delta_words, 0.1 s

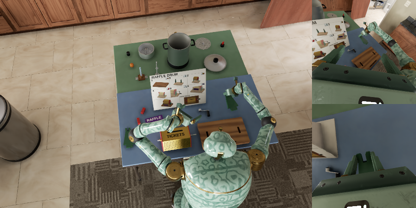R 489 1661 1013, -24 90 36, 94 13 30, 39. L 159 1314 679, 64 48 59, 72 -14 -68, 110. Base. Camera 1758, -3 87 49, 100 4 0

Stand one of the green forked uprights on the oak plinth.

R right 13 up 32 near 39 tipaway 6 ccw 8 tipleft 10 close 10 L right 0 tipaway 0 B500500500
